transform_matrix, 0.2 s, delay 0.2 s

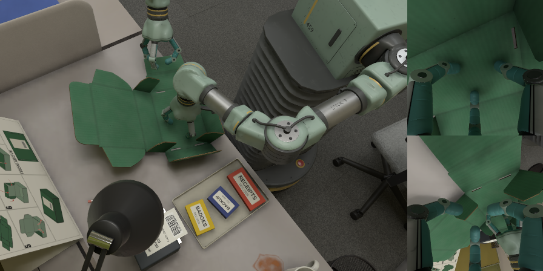R 548 -156 849, 14 43 -89, -46 83 32, 43, tips 0 -30 132, 25 15 132, -25 15 133. L 529 30 766, 1 1 -100, 0 100 1, 64, tips 0 44 146, 32 -17 144, -34 -21 145. Base. Camera 763 448 1660, -28 -36 -89, -91 39 13
right matrix: -0.876 -0.463 0.136 0.548 -0.370 0.826 0.426 -0.156 -0.310 0.322 -0.895 0.849; gripper: 0.043; thumb: 0.000 -0.030 0.132; index: 0.025 0.015 0.132; middle: -0.025 0.015 0.133
left matrix: -1.000 -0.004 0.011 0.529 -0.004 1.000 0.011 0.030 -0.011 0.011 -1.000 0.766; gripper: 0.064; thumb: 0.000 0.044 0.146; index: 0.032 -0.017 0.144; middle: -0.034 -0.021 0.145
base: 0.000 0.000 0.000

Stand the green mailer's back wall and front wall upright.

right matrix: -0.709 -0.698 0.105 0.530 -0.527 0.622 0.578 -0.173 -0.469 0.355 -0.809 0.850; gripper: 0.044; index: 0.026 0.015 0.132; middle: -0.025 0.015 0.132
left matrix: -1.000 -0.001 -0.001 0.528 -0.001 1.000 0.000 0.031 0.001 0.000 -1.000 0.747; gripper: 0.074; thumb: 0.000 0.044 0.147; index: 0.038 -0.022 0.147; middle: -0.040 -0.023 0.147
